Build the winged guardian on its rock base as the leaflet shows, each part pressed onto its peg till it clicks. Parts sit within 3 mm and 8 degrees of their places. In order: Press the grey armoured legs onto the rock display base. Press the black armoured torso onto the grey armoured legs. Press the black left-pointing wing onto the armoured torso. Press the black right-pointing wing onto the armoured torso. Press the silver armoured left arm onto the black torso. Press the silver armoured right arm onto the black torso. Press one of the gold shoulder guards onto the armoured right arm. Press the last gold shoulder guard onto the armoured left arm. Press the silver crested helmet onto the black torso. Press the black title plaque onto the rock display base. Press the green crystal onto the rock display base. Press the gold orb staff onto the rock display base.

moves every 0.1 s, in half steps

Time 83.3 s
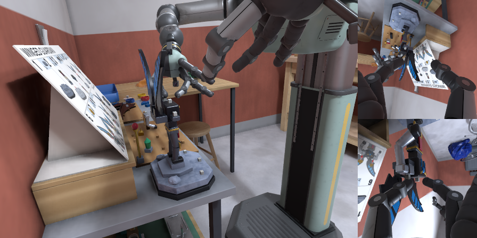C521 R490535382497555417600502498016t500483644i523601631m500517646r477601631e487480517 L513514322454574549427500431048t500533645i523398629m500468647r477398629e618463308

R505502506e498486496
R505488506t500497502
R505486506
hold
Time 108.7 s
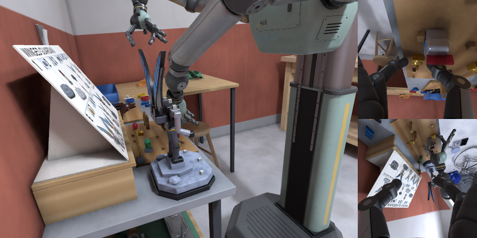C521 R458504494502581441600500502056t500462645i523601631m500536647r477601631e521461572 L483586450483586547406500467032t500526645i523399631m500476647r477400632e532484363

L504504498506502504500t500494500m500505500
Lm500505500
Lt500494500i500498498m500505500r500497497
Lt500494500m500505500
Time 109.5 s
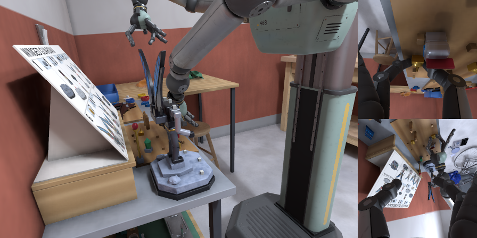C521 R458504494502581441600500502056t500462645i523601631m500536647r477601631e521461572 L483586450482585550405499467015t500517645i523402634m500485646r477402633e533485361

Lt500473486i500506505m500538476r500506505
Lt500480490i500508505m500531484r500508506
Lt500484493i500507505m500526488
L504492500i500505503
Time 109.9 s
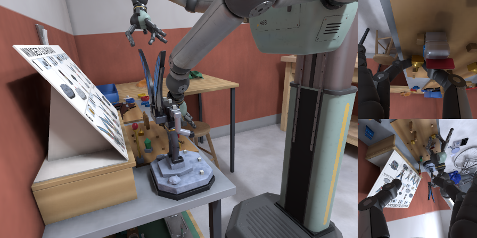C521 R458504494502581441600500502056t500462645i523601631m500536647r477601631e521461572 L483586450482585550405499467015t500517645i523410639m500485646r477410639e533485361

L504486498i500506504e497490503
L503474497500498500500t500481492i500505503m500528486e499482498
L505466491500496500500i500504502r500501501e502480490
L506458480500490500500t500483493m500526488e511472475
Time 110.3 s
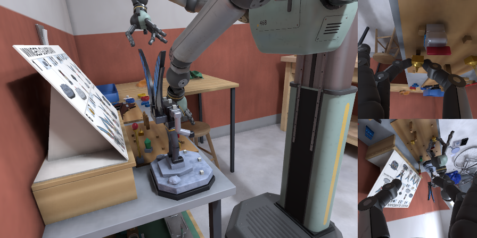C521 R458504494502581441600500502056t500462645i523601631m500536647r477601631e521461572 L483581449481585549406499465015t500517644i523416643m500485646r477411640e533482360

L507452468502486499500i500502501
L510446460502480499500i500503501
L513442450500474500500
L514438443500470500500
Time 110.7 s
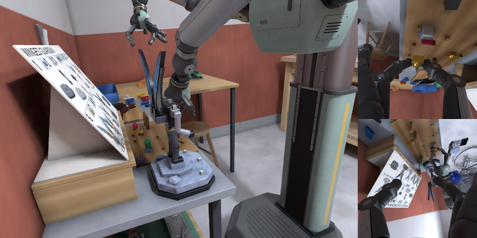C521 R458504494502581441600499502056t500462645i523601631m500536647r477601631e521460572 L485569439473585546414500450015t500517644i523419644m500485646r477412641e538475350

L514434439501468497500i500503501m500526487
L515436436501468497500t500481491m500529485e538456452
L514436434500468500500
L514440434500466500500t500482492i500502501m500528486
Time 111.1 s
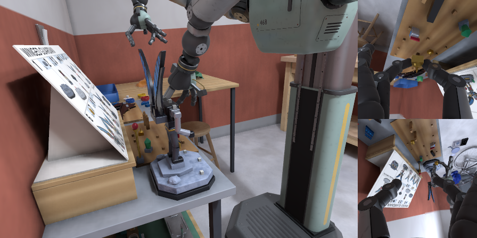C521 R458504494502581441600500502056t500462645i523601631m500536647r477601631e521461572 L488555426464585539428501431015t500517644i523422645m500485646r477412640e547466339

L514442434501466497500t500482492i500501501m500529485
L515444432501466497500
L514446430499464498500e541464470
L515448432499464498500t500484493m500526487e541462475
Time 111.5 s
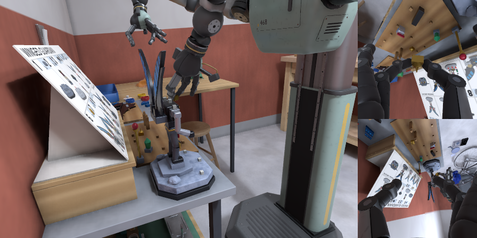C521 R458504494502581441600500502056t500462645i523601631m500536647r477601631e521461572 L491543411456585529449503414015t500517644i523422645m500485646r477412640e557459330

L514450430500464500500t500480491m500531483e542466477
L513454428500464500500i500501500m500531484e542472477
L513456426501462497500t500484493m500526487e541474479
L513462426501462497500e538476483
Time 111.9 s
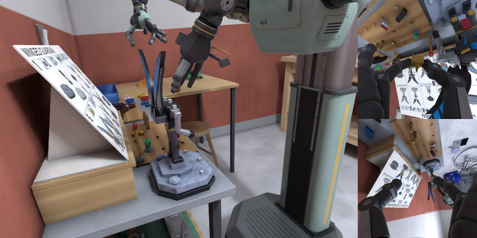C521 R458504494502581441600500502056t500462645i523601631m500536647r477601631e521461572 L494534395451585516475504403015t500517644i523424646m500484646r477412640e567452325

L513464426499462498500i500499500
L512468424499462498500
L511474423499460498500
L508482426499462498500
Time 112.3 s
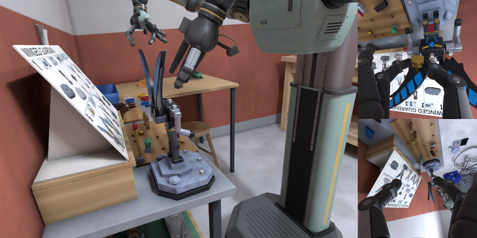C521 R458504494502581441600500502056t500462645i523601631m500536647r477601631e521461572 L496528379449586502504504400015t500517644i523422646m500484646r477412640e575448321

L505488429500464500500
L502496437500468500500e515496493
L500506447499474498500e505498498
L495516460499482498500e497506499
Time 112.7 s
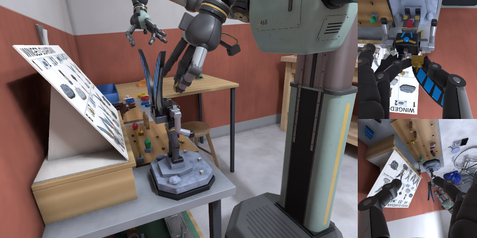C521 R458504494502581441600500502056t500462645i523601631m500536647r477601631e521461572 L496528366451587491526504403015t500517644i523422646m500484646r477412640e579448320

L492522473500488500500
L493520485
L498514495
L500506500
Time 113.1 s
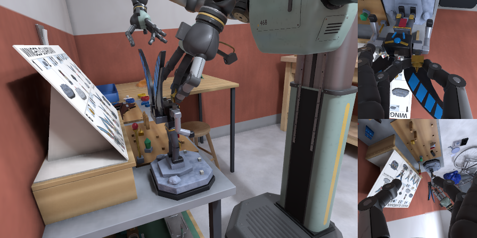C521 R458504494502581441600500502056t500462645i523601631m500536647r477601631e521461572 L494532363451587489529505405015t500517644i523422646m500484646r477412640e578450319

hold
hold
hold
L502500499
L497504499499502498500
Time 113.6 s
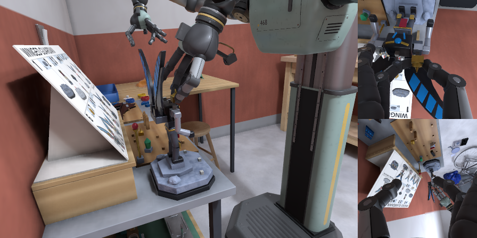C521 R458504494502581441600500502056t500462645i523601631m500536647r477601631e521461572 L494532363451587489529504404015t500517644i523422646m500484646r477412640e578450320

L493506499
L496504500
L502504499
L504504498
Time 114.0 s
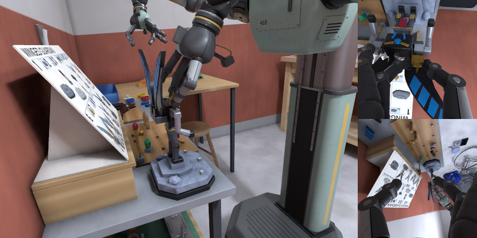C521 R458504494502581441600500502056t500462645i523601631m500536647r477601631e521461572 L493534363452587489528504404015t500517644i523422646m500484646r477412640e576451320

L504504498
L502504499
L502506499
hold
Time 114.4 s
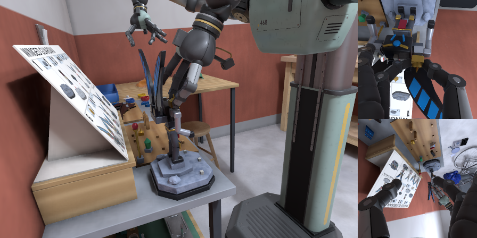C521 R458504494502581441600500502056t500462645i523601631m500536647r477601631e521461572 L493535363452587489528504404015t500517644i523422646m500484646r477412640e576451320

hold
L504498500
hold
Lt500486494m500523489
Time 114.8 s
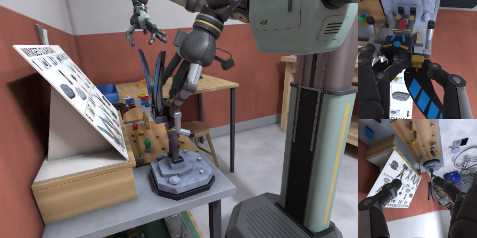C521 R458504494502581441600500502056t500462645i523601631m500536647r477601631e521461572 L493535363452587489528504404015t500517644i523422646m500484646r477412640e576452320

Lt500494498m500510496
Lt500501500m500500501
Lm500499500
hold
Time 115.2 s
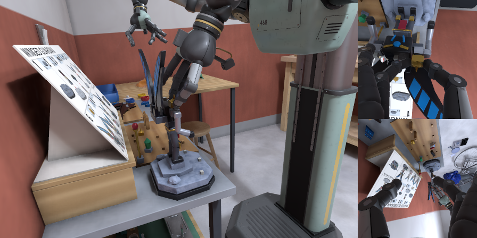C521 R458504494502581441600500502056t500462645i523601631m500536647r477601631e521461572 L493535363452587489528504404019t500519645i523422646m500482647r477412640e576452320

Lt500501500m500500499
Lt500502500m500499500
Lt500505500i500494497m500495500r500497498
Lt500505500i500486492r500493495
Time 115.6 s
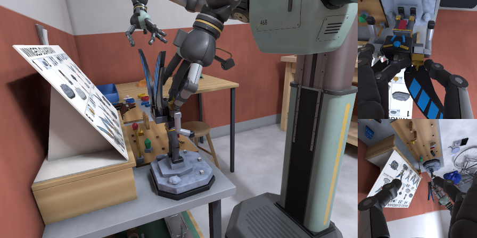C521 R458504494502581441600500502056t500462645i523601631m500536647r477601631e521461572 L493535363452587489528504404024t500522645i523419644m500480647r477410639e576452320

Lt500503500i500483490m500497500r500490492
Li500484489r500492493
Li500489491r500493494
Li500492494
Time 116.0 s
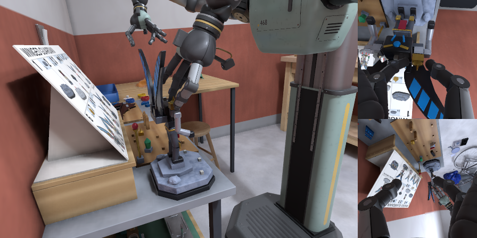C521 R458504494502581441600500502056t500462645i523601631m500536647r477601631e521461572 L493535363452587489528504404028t500524645i523402632m500478647r477404635e576452320

Lr500494495
Li500497498r500494495
Lr500494494
Lr500496496
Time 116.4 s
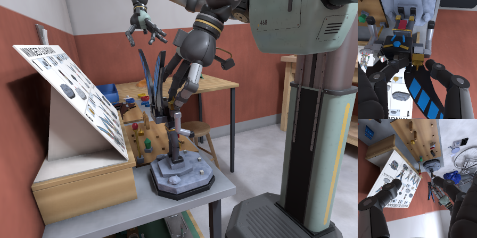C521 R458504494502581441600500502056t500462645i523601631m500536647r477601631e521461572 L493535363452587489528504404028t500524645i523397629m500478647r477400631e576452320

L502494499
L502490499
L503486501r500498498
L504486500
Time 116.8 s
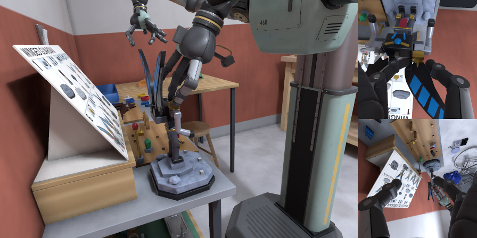C521 R458504494502581441600500502056t500462645i523601631m500536647r477601631e521461572 L493533363452587489528504404028t500524645i523397629m500478647r477401633e576451320

L504490500
hold
L502498499r500497498
hold
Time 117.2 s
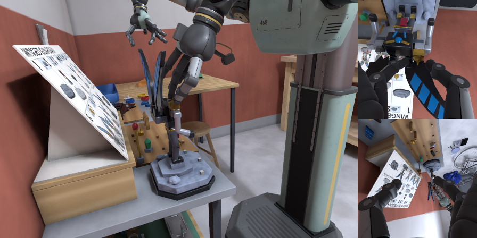C521 R458504494502581441600500502056t500462645i523601631m500536647r477601631e521461572 L493532363452587489528504404028t500524645i523397629m500478647r477401632e576450320

Lt500499500m500501500r500496496
L502502499t500496500m500505500
L502504499t500492500m500508500
Lt500490500m500507500
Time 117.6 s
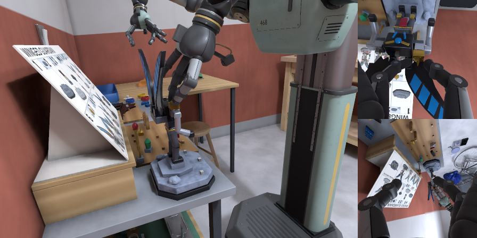C521 R458504494502581441600500502056t500462645i523601631m500536647r477601631e521461572 L493533363452587489528504404018t500519645i523397629m500483647r477398629e576451320

Lt500495500m500506500
Lt500495500m500505500
Lt500495498m500510496r500501501
Lt500499500m500501500r500499500
